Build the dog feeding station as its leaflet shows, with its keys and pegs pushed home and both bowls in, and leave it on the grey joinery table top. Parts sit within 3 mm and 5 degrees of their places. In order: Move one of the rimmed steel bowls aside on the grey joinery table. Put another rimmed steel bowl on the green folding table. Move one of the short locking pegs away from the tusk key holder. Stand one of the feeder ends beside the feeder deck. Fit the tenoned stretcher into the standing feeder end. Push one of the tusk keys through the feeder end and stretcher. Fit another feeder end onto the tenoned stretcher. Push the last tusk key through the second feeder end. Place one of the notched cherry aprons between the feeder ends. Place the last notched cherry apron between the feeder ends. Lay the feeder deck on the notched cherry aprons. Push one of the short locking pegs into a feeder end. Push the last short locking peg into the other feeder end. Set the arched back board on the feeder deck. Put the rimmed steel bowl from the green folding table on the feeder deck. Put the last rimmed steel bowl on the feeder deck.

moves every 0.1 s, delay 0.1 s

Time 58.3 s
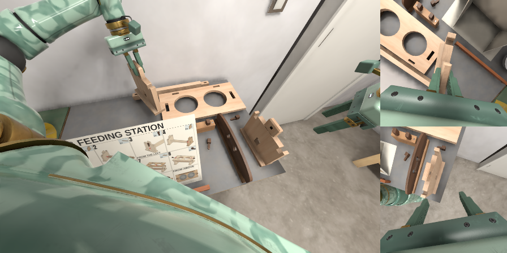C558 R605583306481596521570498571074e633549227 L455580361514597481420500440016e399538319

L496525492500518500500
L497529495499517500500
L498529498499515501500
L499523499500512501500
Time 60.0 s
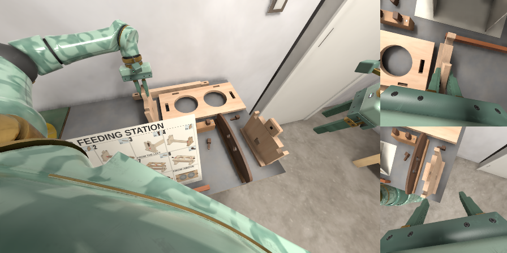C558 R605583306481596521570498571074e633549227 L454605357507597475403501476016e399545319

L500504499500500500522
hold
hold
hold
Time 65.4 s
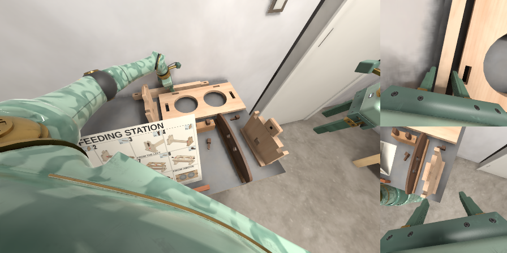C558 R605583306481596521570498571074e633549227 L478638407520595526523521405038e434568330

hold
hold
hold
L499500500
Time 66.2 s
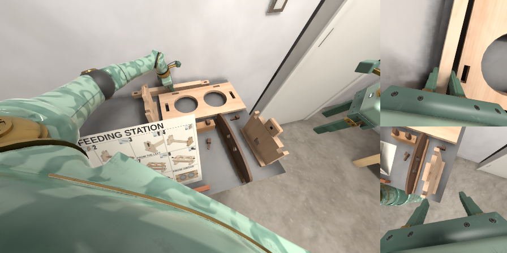C558 R605583306481596521570498571074e633549227 L478635406520595525523521405026e433567330

L501475494
L501481495
L501488497
L500493498
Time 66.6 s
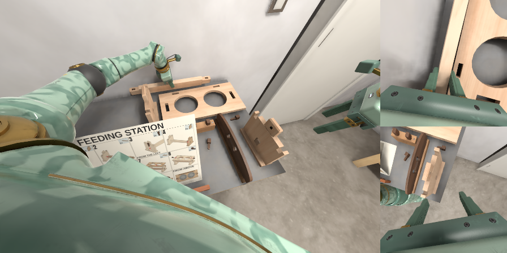C558 R605583306481596521570498571074e633549227 L479626404520595525523521405026e427563330

L500496499
hold
hold
L498485497
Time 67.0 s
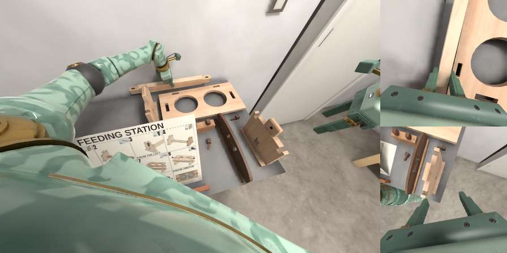C558 R605583306481596521570498571074e633549227 L479625404520595525523521405026e427563330

L496470494
L495459492
L495454490
L495452490
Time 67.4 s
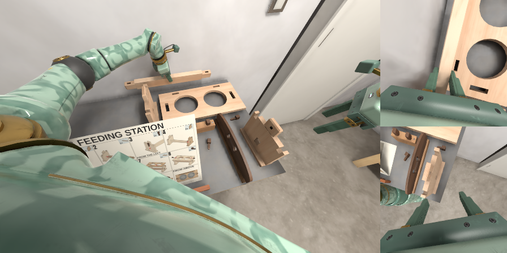C558 R605583306481596521570498571074e633549227 L477612401520595526523521405026e422558330

L495453490
L493453488
L491456485
L487463478
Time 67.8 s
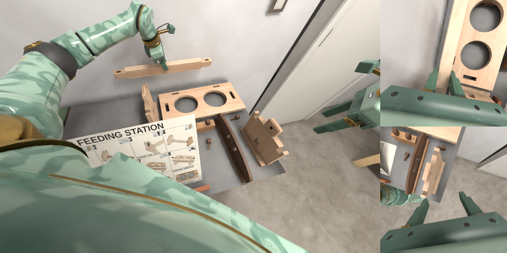C558 R605583306481596521570498571074e633549227 L474593397520595526523521405026e416549329

L482471470
L480483465
L480493466
L484498473500500500500
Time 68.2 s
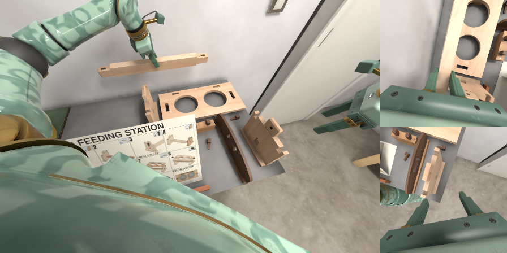C558 R605583306481596521570498571074e633549227 L467583384520594526523521405026e404544323

L489498480
L493499488
L496498494
L498498497
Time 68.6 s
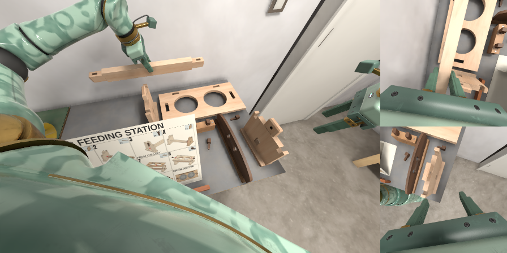C558 R605583306481596521570498571074e633549227 L462583377520594526523521405026e396543317

hold
hold
hold
B500500503
B500500511
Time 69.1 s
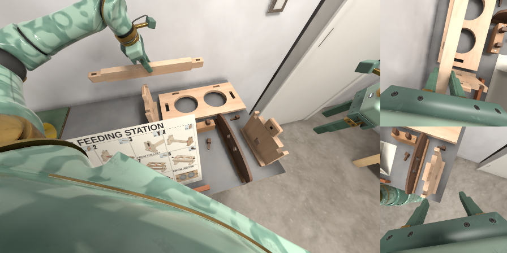C558 R605583306481596521570498571074e633549227 L462583376520595526523521405026e396543317

B500500522
B500500534
B500500545
B500500554
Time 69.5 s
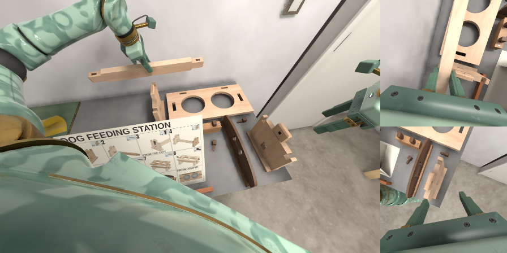C558 R605583306481596521570498571074e633549224 L462583376520595526523521405026e397543318

B500500562
B500499569
B500499573
B500500574
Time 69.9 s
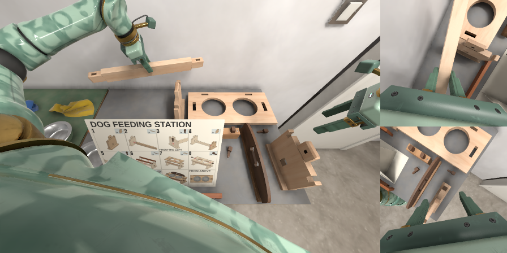C558 R605583306481596521570498571074e633549223 L462583376520595526523521405026e398543319

B500500575
B500500574
B500500571
B500500566
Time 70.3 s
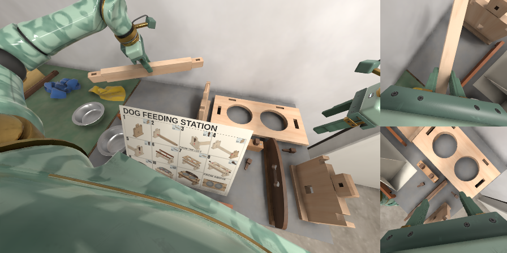C558 R605583306481596521570498571074e633549223 L462583376520594526523521405026e398543319

B500499560
B500499551
B500500540
L501498499 B500500529
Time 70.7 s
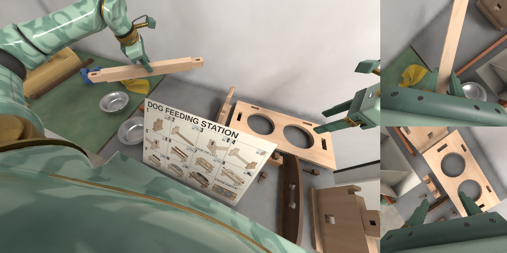C558 R605583306482596521570498571074e633549225 L462583376520594526523521405026e397543318

B500500518
hold
hold
hold
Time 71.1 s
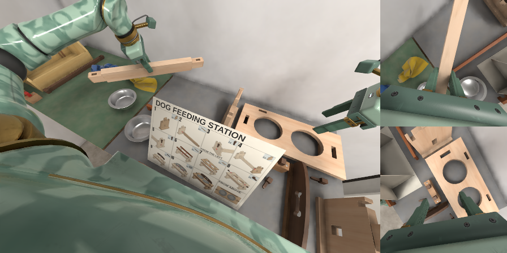C558 R605583306482596521570498571074e633549227 L462583376520594526523521405026e396543316

hold
hold
L508509500499505500500
L518521502497509500500
L524528503496512501500
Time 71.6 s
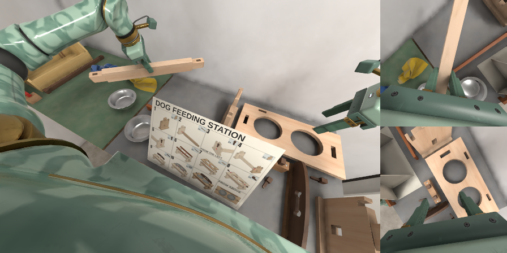C558 R605583306482596521570498571074e633549227 L464585377521595525519521404026e397544318

L527532503496514501500
L528533503496515500500
L527533503495515500500
L527532503495515501500
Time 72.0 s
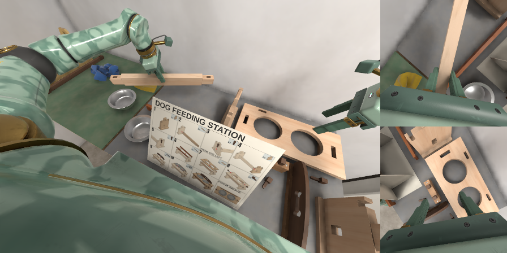C558 R605583306482596521570498571074e633549227 L477601378524596511496513401026e410551326

L528533503496515501500
L527532503496514501500
L527533503496514500500
L525530503496513500500
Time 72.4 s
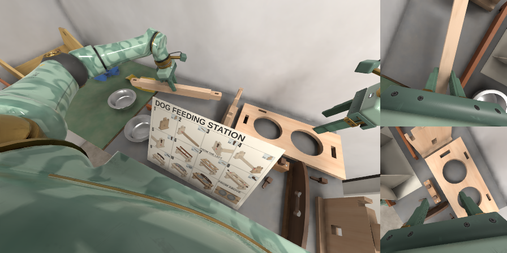C558 R605583306482596521570498571074e633549227 L489616380524597498473505404026e425558331

L523528502496512501500
L518521502497510501500
L512514501499507500500
L507507501500503500500
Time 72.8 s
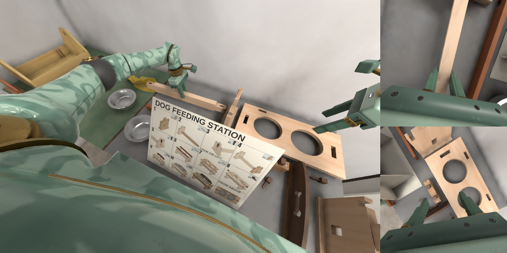C558 R605583306482596521570498571074e633549227 L497627381523597489457500410026e438561333

L503503500500502500500
L501500500
hold
hold
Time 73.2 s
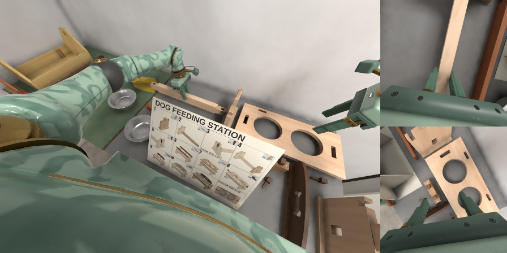C558 R605583306481596521570498571074e633549227 L500630382522597488454500411026e442562333

hold
L503498499499500500500
L506499498
L507499497
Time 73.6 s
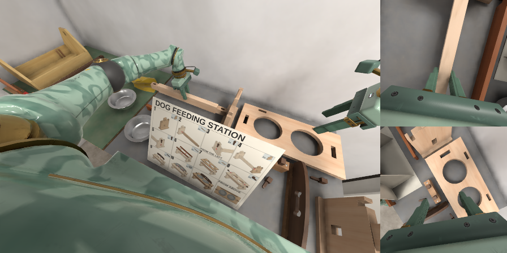C558 R605583306481596521570498571074e633549227 L501630381522597487454499411026e443562333

L507499497
L507498496
L508498495
L511498494
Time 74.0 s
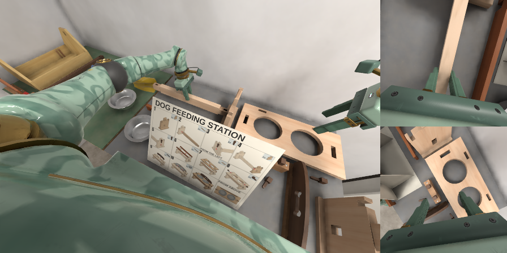C558 R605583306481596521570498571074e633549227 L504630380522597487454499411026e445562334

L513498492
L514498492
L514498492
L513498492
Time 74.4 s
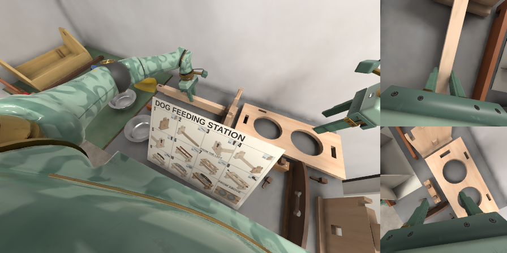C558 R605583306481596521570498571074e633549227 L510630377522597487454499411026e447563334

L512498493
L509498495
L505498497
L502498498
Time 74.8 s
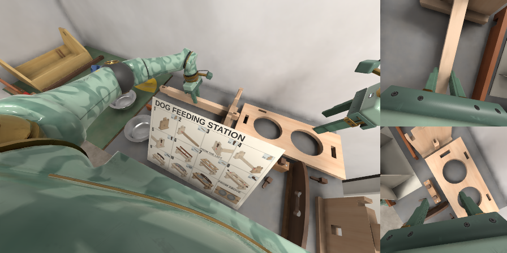C558 R605583306481596521570498571074e633549227 L514630375522597487454499411026e449563333

L501498499
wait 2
L500500499499500499500
L500502499499500498500
L500503499499500497500
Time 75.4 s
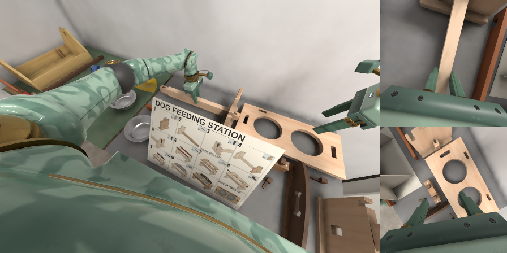C558 R605583306481596521570498571074e633549227 L515631374522597487454498411026e450563333

L500503499498500497500
L500504499498500497500
L500503499498500498500
L500502499498500499500
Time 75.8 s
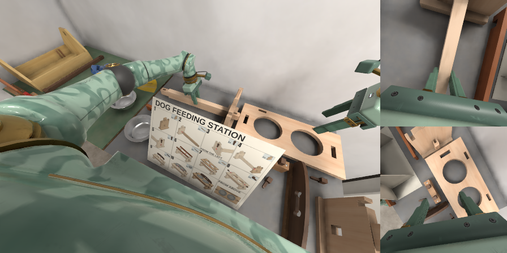C558 R605583306481596521570498571074e633549227 L515633374527595485453499412026e449565333

L500501499
L500500499499499500500
hold
hold
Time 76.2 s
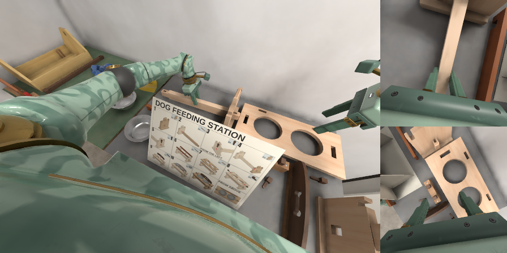C558 R605583306481596521570498571074e633549227 L515634375529594484454499411026e450566332

L500500499500500501522
hold
hold
hold
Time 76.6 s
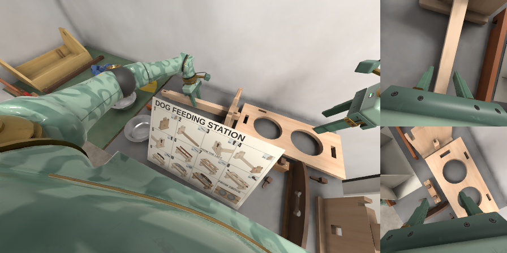C558 R605583306481596521570498571074e633549227 L515634374528594484453499412048e450566332

hold
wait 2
R495512494502496502497 L497492501
R489526488503492505500 L495484502
R486535484504489507500 L494478503
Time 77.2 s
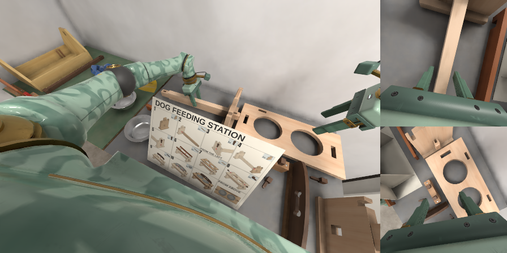C558 R604586305480596521569498573074e633551225 L514633375528595484454499411048e449565333

R484540482505487508491 L493475504
R482541481505487509500 L493477503
R482541482505488509500 L494483502
R484537487504490507500 L496489501
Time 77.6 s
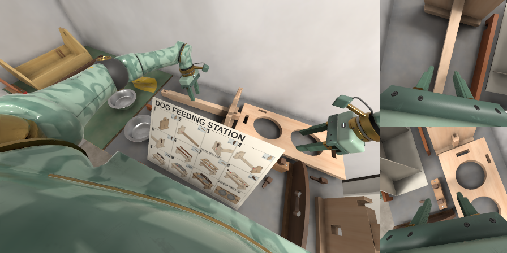C558 R597603298465591522554500584062e633560215 L511623376528595484454499411048e445560334

R486531492503493505500 L498494501
R490522497 L499497501
R493514500501499501497
R496507501500499500497
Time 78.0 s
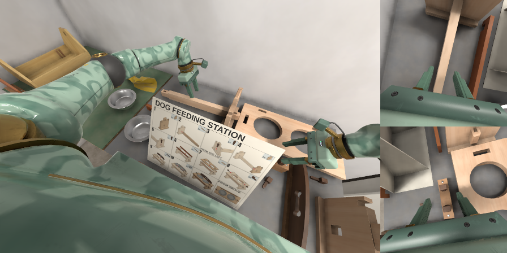C558 R591617294456587522544500590062e631566211 L510620377528595484454499411048e444559335

R498503501
R499501500
hold
hold
